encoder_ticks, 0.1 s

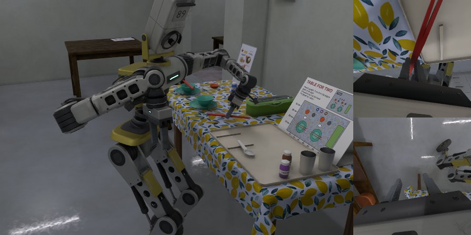R joints 118 99 -90 130 -80 112 -26, 271 -400 247, 8 -5 -100, -84 53 -9, 56. L joints 82 78 -97 121 -78 94 53, 257 313 82, -43 -9 -90, 20 -98 0, 13. Torso joints 339. Base. Camera 758 -1217 714, -43 82 -37, 89 46 -1
3394,3174,1025,3522,1140,3319,1750,56,2984,2940,944,3421,1162,3115,2654,13,339,0,0,2048

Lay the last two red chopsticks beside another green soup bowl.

3394,3174,1025,3523,1140,3319,1750,56,2978,3067,954,3425,1185,3096,2683,0,339,0,0,2048
